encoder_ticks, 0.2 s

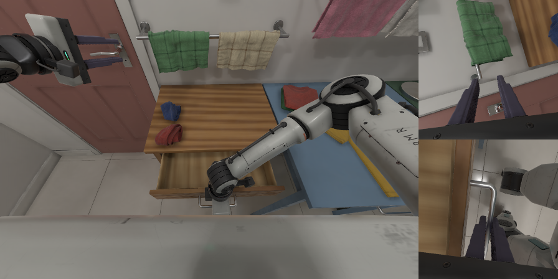R joints 82 9 -125 116 71 -60 21, 227 -33 737, -11 -1 -99, -99 -3 11, 10. L joints 92 78 -89 117 51 -31 -46, 607 291 1124, 89 -29 -35, -33 11 -94, 36. Torso joints 371. Base. Head 0 56. Camera 142 0 1327, 56 0 -83, 0 -100 0
2978,2154,629,3370,2859,1361,2283,10,3099,2939,1037,3384,2632,1697,1522,36,371,0,0,2048,2048,2686

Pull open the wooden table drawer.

2968,2155,633,3370,2872,1370,2280,8,3099,2941,1037,3385,2634,1697,1521,36,370,0,0,2048,2047,2684
